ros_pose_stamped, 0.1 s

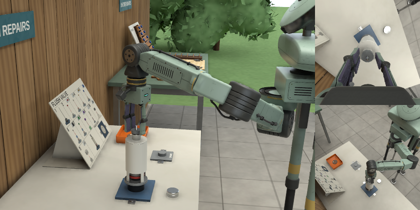R 703 144 236, 0 0 -100, -84 55 0, 43. Base. Camera 496 1372 691, 11 -95 -29, -99 -12 2
pose: {position: {x: 0.7029, y: 0.1436, z: 0.2356}, orientation: {x: -0.476, y: 0.879, z: 0.000, w: 0.001}}
gripper: {position: 0.0430}
base: {forward: 0.0000, left: 0.0000, turn_left: 0.000}

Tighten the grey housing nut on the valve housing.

pose: {position: {x: 0.7027, y: 0.1438, z: 0.2357}, orientation: {x: -0.668, y: 0.745, z: 0.001, w: 0.001}}
base: {forward: -0.0001, left: -0.0002, turn_left: 0.000}
